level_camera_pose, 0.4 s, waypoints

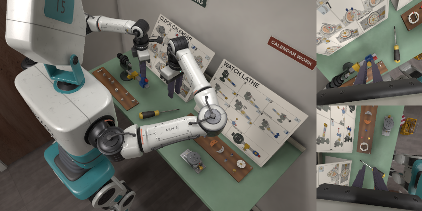R 80 806 694, 0 100 0, -77 0 -64, 28. L -68 856 869, 0 100 0, 26 0 -96, 17. Base. Camera 1003, 1 79 61, 100 -1 0
R520701423500600500423500436028 L483714467500600500526500404017 B500500500

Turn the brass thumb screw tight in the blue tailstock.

R520702423500600500423500436028 L483714467500600500525500403026
